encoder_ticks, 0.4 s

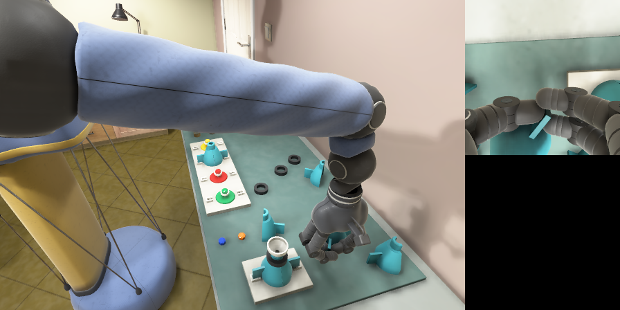R joints 104 57 -124 81 -69 10 -65, 802 -614 114, 2 0 -100, -100 2 -2, 0, tips 0 -10 159, 15 3 157, -15 11 161. Torso joints 751. Base. Camera 551 -953 668, 9 81 -58, 99 -16 -6
3235,2702,638,2973,1268,2161,1303,0,0,-10,159,15,3,157,-15,11,161,751,0,0,2048

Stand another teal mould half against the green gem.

3247,2757,689,3166,1225,2097,1583,0,0,-1,153,15,1,156,-15,-1,154,755,0,0,2048
